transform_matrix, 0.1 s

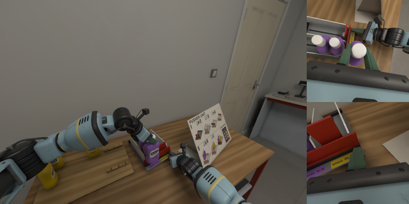R 718 50 826, 72 51 -46, 57 -82 -1, 0. L 597 142 1027, 47 -44 -77, -68 -73 0, 31. Base. Head 15 22. Camera 171 24 1410, 89 24 -38, 26 -97 0
right matrix: 0.389 0.568 0.725 0.718 0.253 -0.823 0.509 0.050 0.886 -0.015 -0.464 0.826; gripper: 0.000
left matrix: 0.559 -0.684 0.469 0.597 -0.524 -0.730 -0.440 0.142 0.643 0.000 -0.766 1.027; gripper: 0.031
base: 0.000 0.000 0.000
head: 0.260 0.393

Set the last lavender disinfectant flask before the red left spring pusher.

right matrix: 0.408 0.564 0.718 0.717 0.262 -0.825 0.500 0.048 0.875 -0.015 -0.485 0.818
left matrix: 0.572 -0.664 0.482 0.624 -0.508 -0.748 -0.427 0.133 0.644 -0.001 -0.765 1.031; gripper: 0.000
